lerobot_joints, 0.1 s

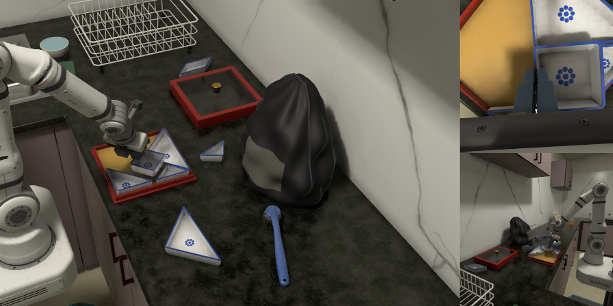R joints -9 -1 142 39 23 111, 415 111 77, 30 29 -91, 69 -72 0, 3. Torso joints 434. Base. Camera 74 -1092 1166, 36 66 -66, 89 -45 3
{"j1.pos": -8.9, "j2.pos": -1.0, "j3.pos": 142.3, "j4.pos": 39.0, "j5.pos": 22.8, "j6.pos": 110.8, "grip.pos": 2, "t1.pos": 433.9, "forward.pos": 0.0, "left.pos": 0.0, "turn_left.pos": 0.0}

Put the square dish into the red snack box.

{"j1.pos": -9.0, "j2.pos": -0.8, "j3.pos": 142.6, "j4.pos": 39.7, "j5.pos": 22.5, "j6.pos": 110.1, "grip.pos": 0, "t1.pos": 433.9, "forward.pos": 0.0, "left.pos": 0.0, "turn_left.pos": 0.0}
